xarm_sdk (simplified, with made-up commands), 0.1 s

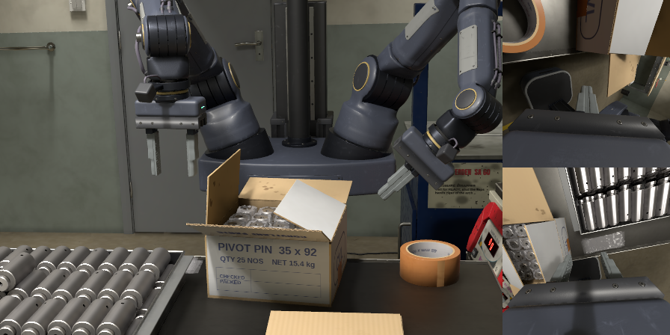R 600 -171 200, 0 0 -100, -12 -99 0, 55. L 449 193 116, -8 -70 -71, -9 -70 71, 0. Camera 1781 125 508, -96 -13 -25, -13 99 -3
right.set_servo_cartesian([599.5, -171.2, 200.5, 179.9, 0.2, -6.6])
right.set_gripper_position(422)
left.set_servo_cartesian([449.0, 193.0, 115.9, 134.9, -0.1, -6.9])
left.set_gripper_position(0)

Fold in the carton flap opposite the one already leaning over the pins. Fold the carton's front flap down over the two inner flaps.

right.set_servo_cartesian([599.9, -163.6, 198.7, 179.9, 0.2, -6.6])
left.set_servo_cartesian([448.5, 187.5, 111.6, 134.9, 0.0, -6.9])
